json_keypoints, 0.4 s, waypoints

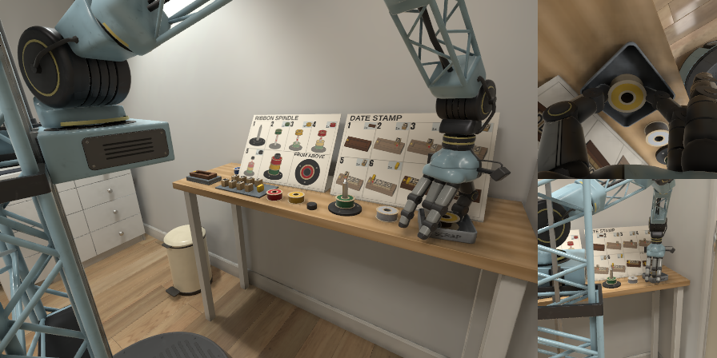R 679 -483 34, 1 0 -100, -93 36 -1, 43, tips 0 -37 175, 30 106 172, 0 29 178, -30 100 174. Base. Camera -13 -654 347, 60 74 -31, 76 -65 -6
{"arm": {"points": [677.4, -483.0, 153.8, 707.8, -494.0, 34.1, 649.4, -471.7, 33.6], "thumb": [0.0, -36.5, 175.4], "index": [30.3, 105.7, 171.8], "middle": [0.0, 29.3, 177.6], "ring": [-30.3, 99.6, 174.0]}, "base": [0.0, 0.0, 0.000]}

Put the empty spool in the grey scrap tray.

{"arm": {"points": [677.1, -482.6, 147.6, 709.9, -494.7, 28.0, 647.3, -470.8, 27.2], "thumb": [0.0, -38.8, 175.4], "index": [30.3, 102.8, 173.4], "middle": [0.0, 32.2, 177.7], "ring": [-30.3, 100.6, 173.5]}, "base": [0.6, 0.0, 0.000]}
